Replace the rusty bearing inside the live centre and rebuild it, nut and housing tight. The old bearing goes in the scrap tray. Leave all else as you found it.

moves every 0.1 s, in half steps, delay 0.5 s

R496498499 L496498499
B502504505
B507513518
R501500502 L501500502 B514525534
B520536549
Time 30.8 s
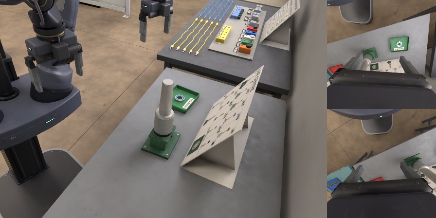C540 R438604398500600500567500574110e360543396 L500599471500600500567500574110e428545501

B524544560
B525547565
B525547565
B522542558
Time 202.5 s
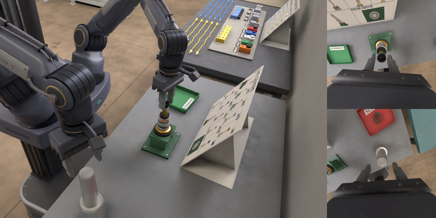C540 R463630348500600500429500430064e395549381 L513640425500600500438500422035e485562495

L497498503501392498500
L499498504501388498500
L499498502500390500500
L499500502500390500500
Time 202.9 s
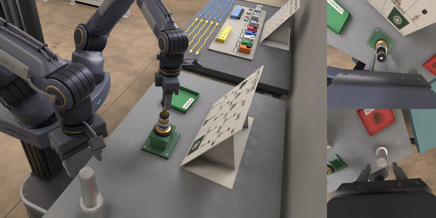C540 R463630348500600500429500430064e395549381 L514640425500600500524500403035e480559492

L499500502500392500500
L498498501500390500500
L498498501500390500500e473494478
L499498504500390500500
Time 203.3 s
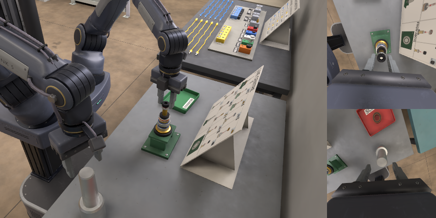C540 R463630348500600500429500430064e395549381 L513640425500600500588500452035e475556489

L499498504500388500500
L499498502501388498500
L499500502501388498500
L499500502498392499500
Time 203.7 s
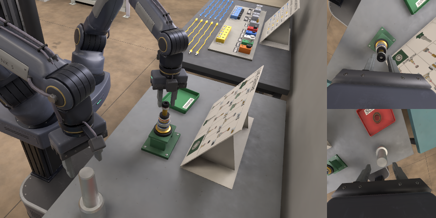C540 R463630348500600500429500430064e395549381 L513640425500600500595500532035e471555485

L499500504498390499500
L497498503500390500500
L498498501500392500500e473506469
L499498502500392500500
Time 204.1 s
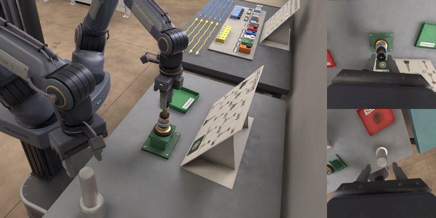C540 R463630348500600500429500430064e395549381 L514640425500600500548500588035e465554480

L499498502500390500500
L499500504500392500500
L499500504498392499500
L499498502498390499500
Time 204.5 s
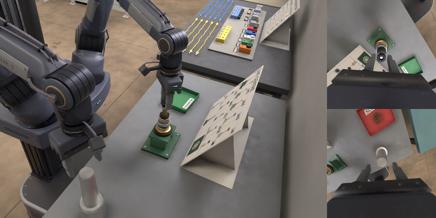C540 R463630348500600500429500430064e395549381 L513640425500600500467500595035e460554476

L499498502500390500500
L499500502502394501500
L498498501500410500500e478516469
L499498504501428498500
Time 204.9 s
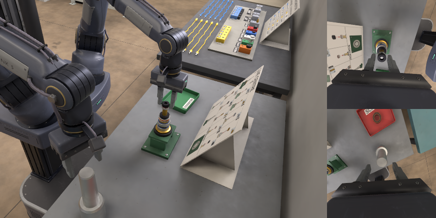C540 R463630348500600500429500430064e395549381 L513640425500600500405500531035e454556469

L499500504500460500500
hold
hold
L498498501501500498465
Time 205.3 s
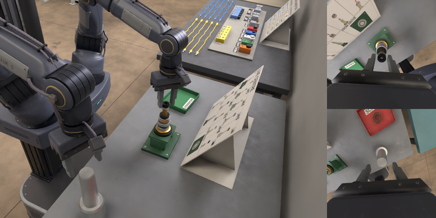C540 R463630348500600500429500430064e395549381 L514640425500600500412500452035e449558463

hold
hold
hold
hold
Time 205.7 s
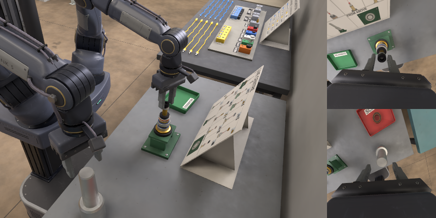C540 R463630348500600500429500430064e395549381 L514640425500600500427500432035e447560460

hold
hold
hold
R499506502 L499498504500524500500
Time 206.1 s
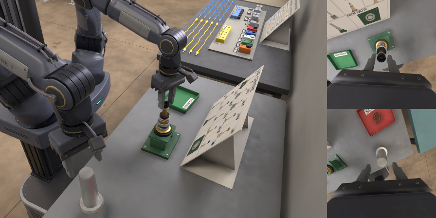C540 R463630348500600500429500430064e395549381 L513640425500600500427500432028e446560460

R499514502 L499498504500550500500
R498528499 L499498504499576502500
R501542498 L499498504500596500500
R500558500 L499498504500606500500
R499566502 L499498504499604502500
R499562504 L501498504500608500500
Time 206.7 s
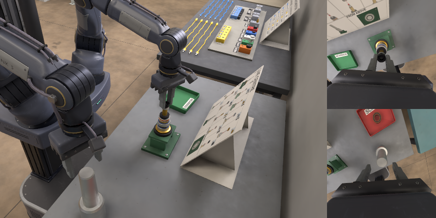C540 R463631348500600500429500430064e395549381 L513640425500600500422501437024e447560461

R499550504e512514479 L501498504500610500500
R499534504 L501498504500610500500
R499518502 L501498504500608500500
R499506502 L501498504500608500500
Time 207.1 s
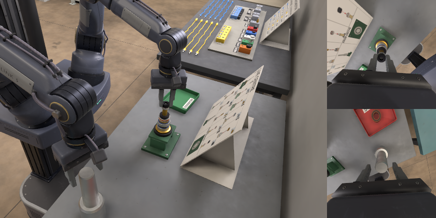C540 R463640348500600500429500430064e397551378 L513640425500600500400500499024e451557466

L501498502500608500500
L501500502500608500500e522502517
L501500502500608500500
L501498502500608500500
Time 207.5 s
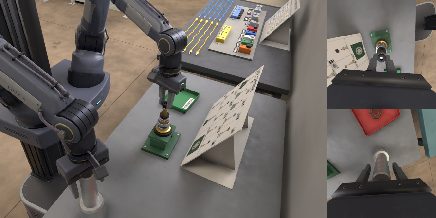C540 R463651348500600500429500430064e400554374 L513640425500600500424500565024e457554473

L501498502500608500500
L501500502500608500500
L501500502500608500500
L501500502500608500500
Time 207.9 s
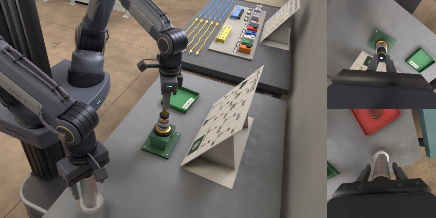C540 R463653348500600500429500430064e400554374 L513640425500600500505500600024e462554478

L501500502500608500500
L501500502498606499500
L499500502498608499500
L499500502500606500500
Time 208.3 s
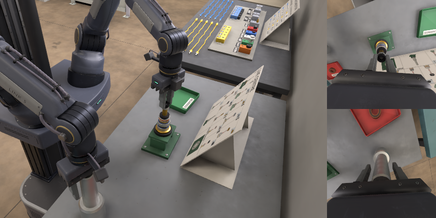C540 R463653348500600500429500430064e400554374 L513640425500600500576500565024e467554483

L499500502500608500500
L499500502500608500500e518508511
L499500502500608500500
L499500502500606500500
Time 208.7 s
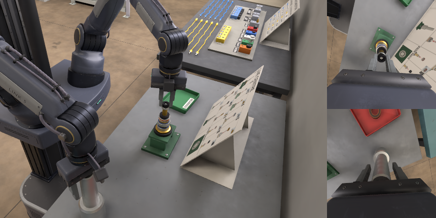C540 R463653348500600500429500430064e400554374 L513640425500600500600500499024e473555487

L499500502500604500500
L499498502500596500500
L499498502500582500500
L499498502500574500500
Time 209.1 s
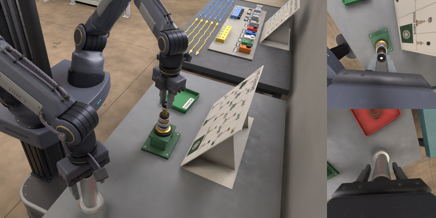C540 R463653348500600500429500430064e400554374 L513640425500600500560500420024e477557490

L499498504500568500500
L499498504500558500500
L499498504500550500500
L499498504500542500500
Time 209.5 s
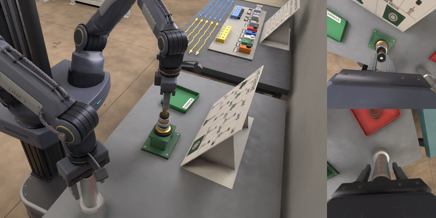C540 R463653348500600500429500430064e400554374 L513640425500600500487500401024e482559493

L499500504500534500500
L499500504500520500500
hold
hold
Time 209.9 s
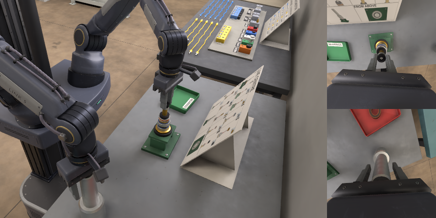C540 R463653348500600500429500430064e400554374 L513640425500600500441500419024e484561495

R499500502500500500460 L499500504500502500537
R499498502500500500460
R499498504500500500460
hold
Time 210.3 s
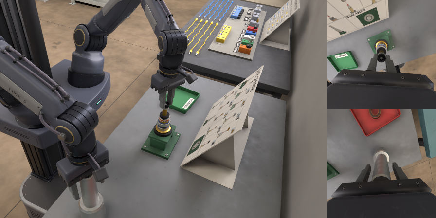C540 R463653348500600500429500430064e400554374 L513640425500600500424500435023e486562496

hold
R499498502500500500460 L498498501
R499498502500500500460
hold
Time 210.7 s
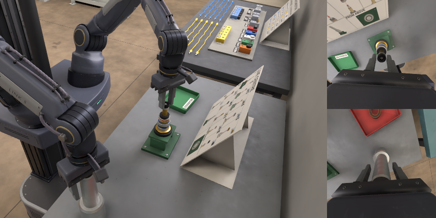C540 R463653348500600500429500430064e401554374 L514640425500600500424500436038e486562496

hold
hold
R499494502 L499486504
R499490502 L500470506
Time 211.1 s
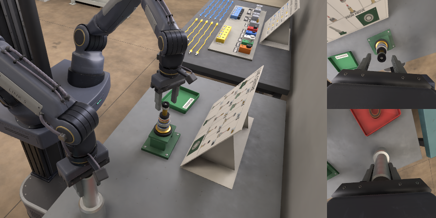C540 R463653348500600500429500430040e400554374 L513640425500600500423500436060e486562496

R499486502 L502450513
R499480502 L503436526
R499468502 L507440541
R501456502 L511452555500498500500
R503440505 L516466569500486500500
R502418507 L519476578500474500500
